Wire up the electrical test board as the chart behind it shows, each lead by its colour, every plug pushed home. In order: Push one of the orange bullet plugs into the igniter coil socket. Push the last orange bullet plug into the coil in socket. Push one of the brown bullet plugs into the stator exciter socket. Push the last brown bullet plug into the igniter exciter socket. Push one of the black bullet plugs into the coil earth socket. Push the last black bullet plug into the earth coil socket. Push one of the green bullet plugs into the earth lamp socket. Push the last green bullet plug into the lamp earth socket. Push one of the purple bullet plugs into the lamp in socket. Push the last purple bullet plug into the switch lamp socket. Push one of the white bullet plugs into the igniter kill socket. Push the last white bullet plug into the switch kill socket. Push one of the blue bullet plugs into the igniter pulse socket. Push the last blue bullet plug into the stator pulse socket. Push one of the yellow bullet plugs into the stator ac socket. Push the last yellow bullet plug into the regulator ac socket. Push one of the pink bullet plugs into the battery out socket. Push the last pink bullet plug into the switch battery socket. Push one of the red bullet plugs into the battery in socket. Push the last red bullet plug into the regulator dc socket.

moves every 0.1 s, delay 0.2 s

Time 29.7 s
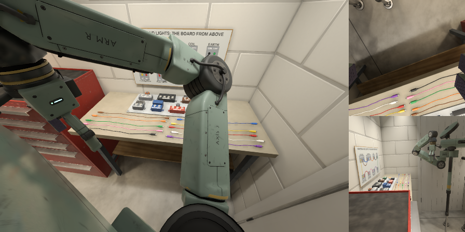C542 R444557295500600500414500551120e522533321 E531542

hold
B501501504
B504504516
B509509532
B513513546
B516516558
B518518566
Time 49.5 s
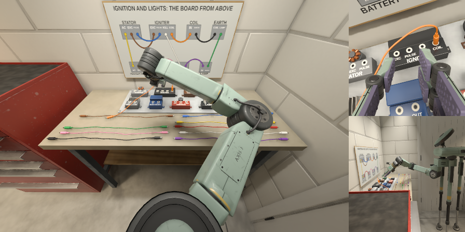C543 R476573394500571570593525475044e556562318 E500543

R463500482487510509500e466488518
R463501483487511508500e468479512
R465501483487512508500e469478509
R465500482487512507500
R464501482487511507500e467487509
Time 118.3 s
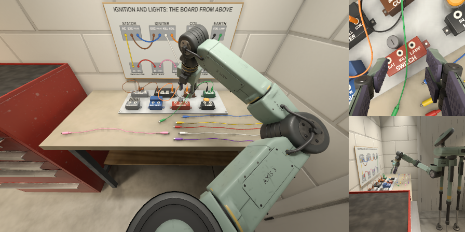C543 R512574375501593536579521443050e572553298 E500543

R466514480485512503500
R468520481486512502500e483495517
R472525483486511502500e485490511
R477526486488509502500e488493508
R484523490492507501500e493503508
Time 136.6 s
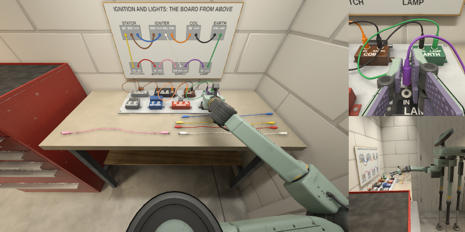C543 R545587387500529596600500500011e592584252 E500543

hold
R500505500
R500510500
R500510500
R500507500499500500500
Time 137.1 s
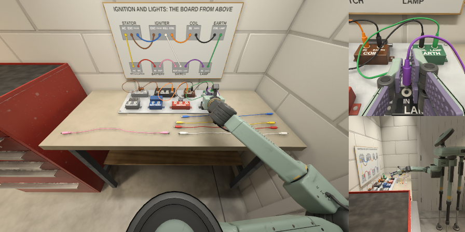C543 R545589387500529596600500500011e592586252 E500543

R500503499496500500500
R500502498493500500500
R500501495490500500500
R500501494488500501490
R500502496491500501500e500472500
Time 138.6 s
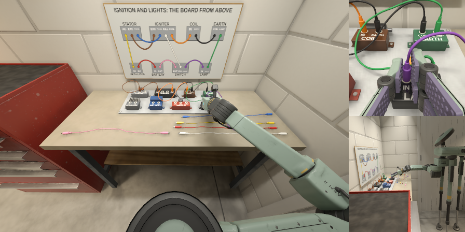C543 R545592386500541591600500500010e592577253 E500543

R500501500496500501510
R500500500497500500509
hold
hold
R501499498
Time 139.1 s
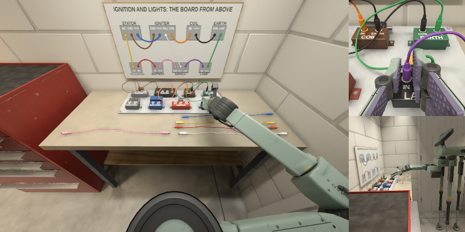C543 R545592385500543590600500500020e592575253 E500543

R501490487
R502481476498500500500e499478477
R505477472493498496500
R508479474488496492540
R511480478485494491540
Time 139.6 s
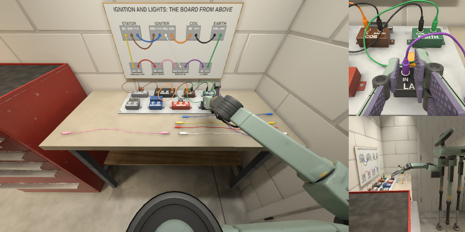C543 R547585375500550587600496502020e591566245 E500543

R515480481484494491540
R518483482484493492540
R520487482484492492535
R522491481484492493500
R523493480484492493500
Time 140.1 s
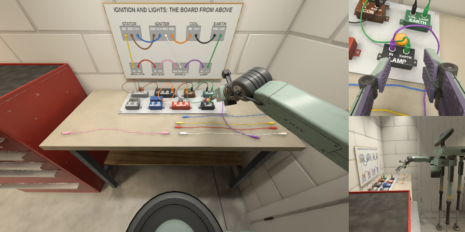C543 R555576366500570571597484516052e586547238 E500543

R523496480485491493500
R524499480485491494500e502504506
R525501479484491494500e505511511
R525503480484490495500
R525504479484490495500
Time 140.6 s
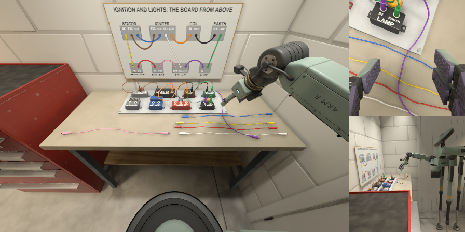C543 R569574354499589546590480540070e586546240 E500543

R524505480485490495500
R524507480484490496500
R523509480484490497500
R523511480485490497500
R523513481485490498500
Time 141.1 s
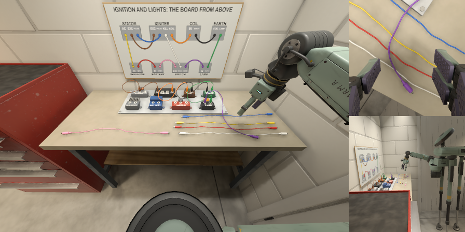C543 R580577344499598521580488559070e585544244 E500543

R521515482486491499500
R518514484489492499500
R511509490494495499500
R504503497
hold
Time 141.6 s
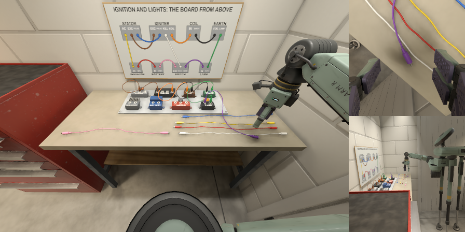C543 R590584335499600500569500572070e586545247 E500543

hold
R500509499500494500460
R500518498500488500460
R500523498500484500460
R500521498500483500461
R500521497500484500500
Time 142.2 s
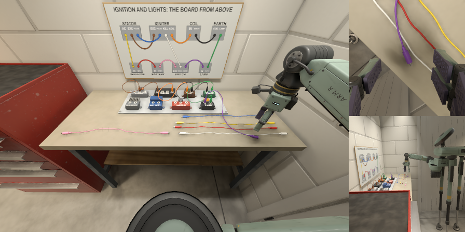C543 R590590334500600500558500582057e587549246 E500543

R500521498500484500500
R500522498500485500500
R500520499500489500500
R500516499500494500500
R499512500
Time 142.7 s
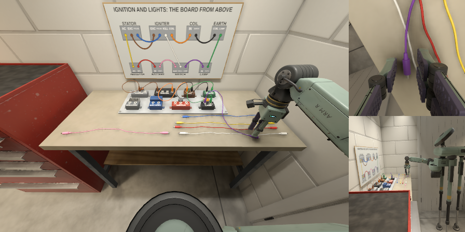C543 R591600333500600500535500594026e590557244 E500543

R500506500
R500502500
R500502500500500500474
hold
hold
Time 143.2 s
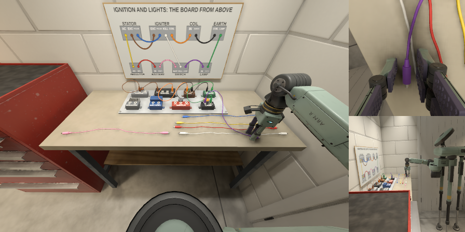C543 R590604333500600500531500595026e590559244 E500543

hold
hold
hold
hold
hold
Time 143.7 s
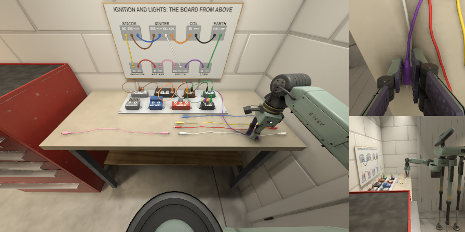C543 R590604333500600500531500595011e590559244 E500543

hold
hold
R499488501
R498475503501502500500
R495463506505505500500
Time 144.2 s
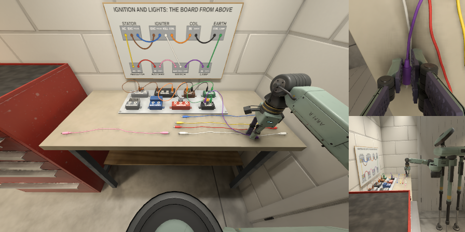C543 R590603333500600500531500595011e590558244 E500543

R491458509509509501500
R486457513512512501500
R481460517513513501500
R475467521513513502500
R471473525513512503500
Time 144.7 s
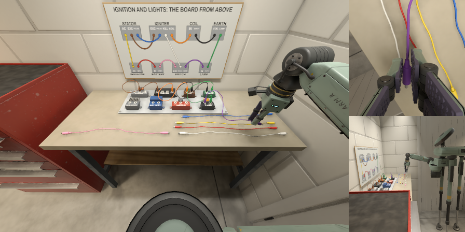C543 R584581339501599517547485587011e587550243 E500543

R467477528514512504500
R466480528513512505500
R466481528513512505500
R466481528514512506500
R466481528514511506500
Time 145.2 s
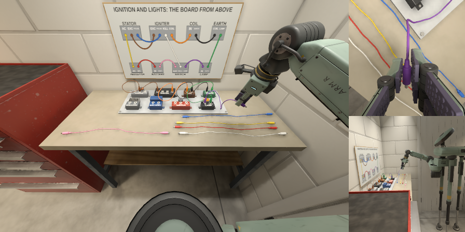C543 R567569354500592540567470568011e586545247 E500543

R467482528514511506500e501504517
R465482528514511507500e501505521
R466482528514510508500
R466480528514510508500
R466481528513510509500e498504525
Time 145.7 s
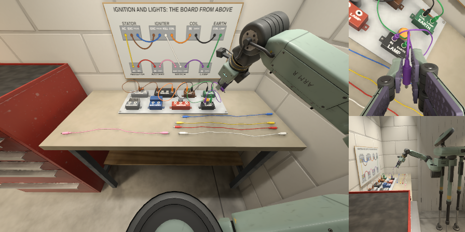C543 R546557371500577564584465541011e585544256 E500543

R466482528513509509500e498507529
R465484529514509510500
R464487529514508510500e495503528
R464495528514508510500e496514534
R470512525514508511500e499520527
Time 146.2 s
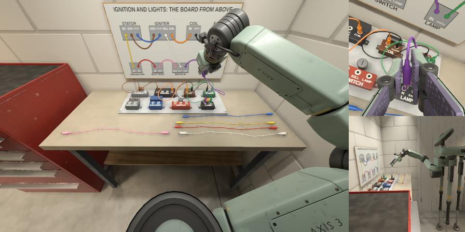C543 R529549384500561579594473521011e582544270 E500543

R478527518514507511500e504527516
R488539510514506512500e510538506
R496545502513505512500
R500547496513504511500
R500545493511504510506
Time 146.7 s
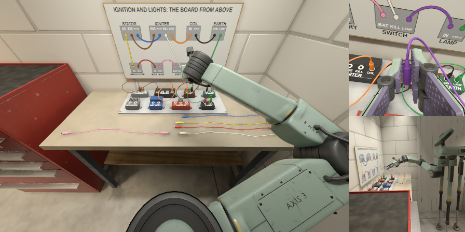C543 R519564392500540592599490504011e585561278 E500543

R500539491507503506500
R500533490503501502500e503528490
R500527491e502518491
R500520493
R501511496
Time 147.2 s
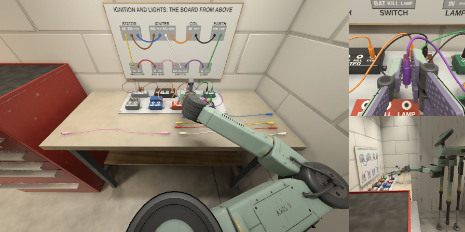C543 R518584388500529596600500500011e588583274 E500543

R501503499
hold
hold
R500505500
R500510500
R500510500
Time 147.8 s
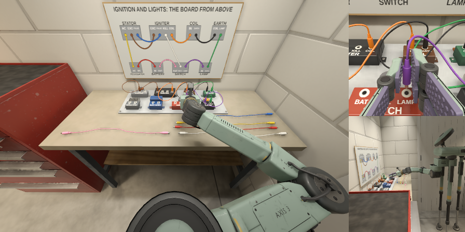C543 R519587387500529596600500500011e588586273 E500543

R500507500499500500500
R500503499497500500500
R500501498493500500500
R500501495489500500500e501474503
R500501494488500500490e500470504
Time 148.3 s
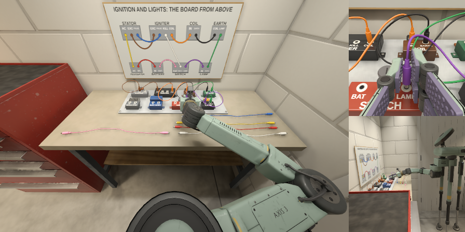C543 R519590387500532595600500500011e588586273 E500543

R500502496492500500500
R500503498
R500506499
R500510499
R500513500
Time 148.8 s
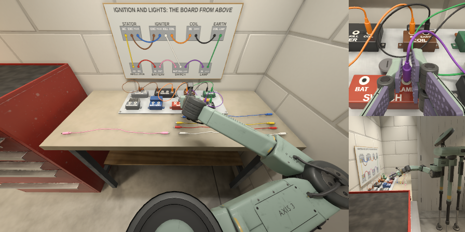C543 R519591385500543590600500500011e588579274 E500543

R500514500
R500512500
hold
hold
R500506501
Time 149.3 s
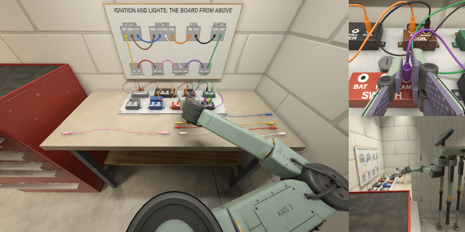C543 R519592385500541591600499500011e588581274 E500543

R500502500496500501510
R500500500497500500509
hold
hold
R500499498
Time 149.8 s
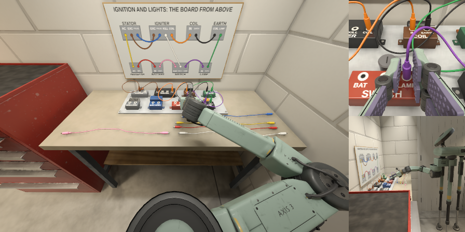C543 R518592385500544590600500500021e588579274 E500543

R500491488500501501500
R500482477499501502500
R500482477495503506500e503482488
R500487482491506511500
R499490486489508513500
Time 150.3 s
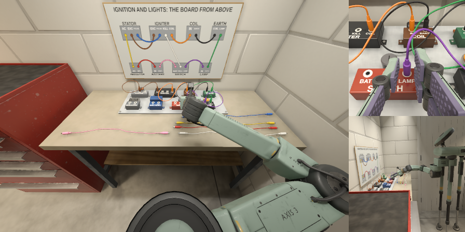C543 R519586378500547588600504498020e589575270 E500543

R499489487489508513530
R499490487489508512500
R499490487489509511500
R499490488489510511500
R498490487489510511500
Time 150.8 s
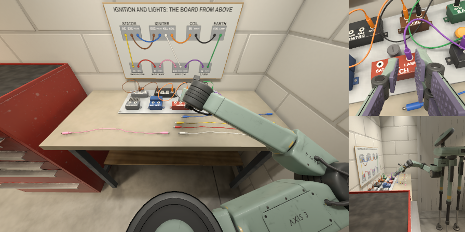C543 R518581371500562579596523482028e588568272 E500543

R499491487490510511500
R499491486490511510500
R498492485489511510500
R498494485489511509500
R498496485489512508500
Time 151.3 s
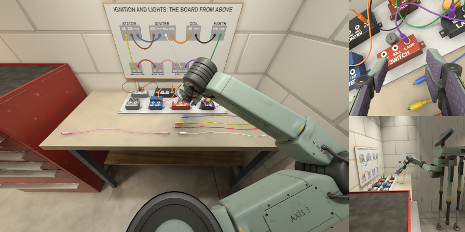C543 R517576362500578563582536456050e586561275 E500543

R498496484489513508500
R498498483490513508500
R499500483490513508500
R499502483489513507500
R498504484489513506500
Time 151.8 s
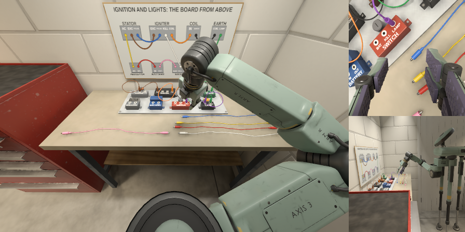C543 R516574354500587548565537433050e584555276 E500543

R498507485489513505500
R499509485489514505500
R499510487490514505500
R499511488489514504500
R499513489489514503500
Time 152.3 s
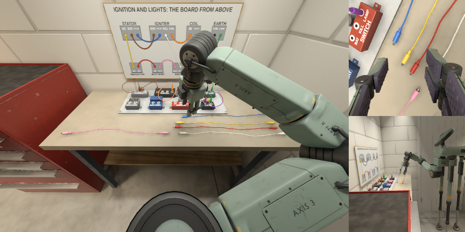C543 R516578345500596528539526412050e583551277 E500543

R499514490490514503500
R499514490490515503500
R499514490489515502500
R499515491490513501500
R499516491491512501500
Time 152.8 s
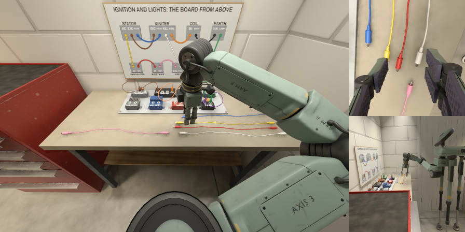C543 R515585340500599510515510402050e581549278 E500543

R499511494494507500500
hold
R500500500500500500500
hold
R500502500500500500476e502505501
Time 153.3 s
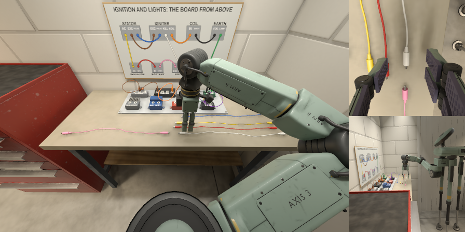C543 R515590337500600499501499400050e581548279 E500543

R500513500
R500525501500501500500
R501529501
R500525500
R500519500501501500500
